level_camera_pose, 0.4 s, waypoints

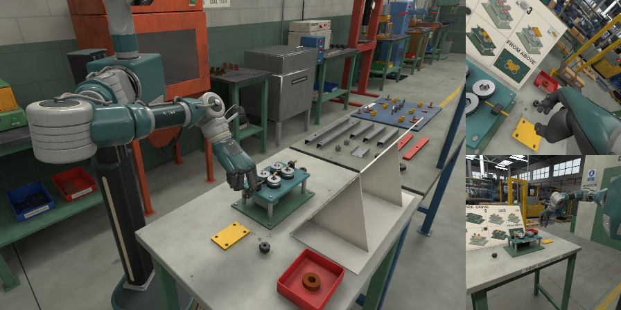R 10 424 618, -1 100 1, 71 2 -71, 22, tips 15 30 124, 24 64 125, 6 69 125, -10 40 66, -22 39 60. Base. Camera 566, -1 46 89, 100 3 0
R503606404499600501571502429022t500500500i500500500m500500500r500500500l500500500 B500500500

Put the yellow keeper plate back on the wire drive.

R503606404499600501571502429008t500506500i500492500m500492500
